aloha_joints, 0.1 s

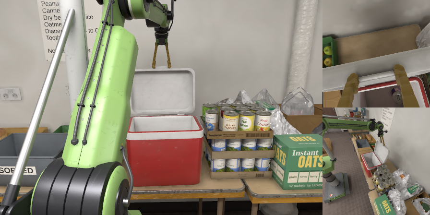R joints -81 40 91 3 70 -12, 195 960 1271, -1 35 -94, 100 3 0, 69. Torso joints 315. Camera 186 -368 1412, 0 96 -28, 100 -1 -2
[-1.405, 0.701, 1.596, 0.060, 1.217, -0.210, 0.72, 0.315]

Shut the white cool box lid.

[-1.393, 0.608, 1.654, 0.060, 1.228, -0.220, 0.52, 0.314]
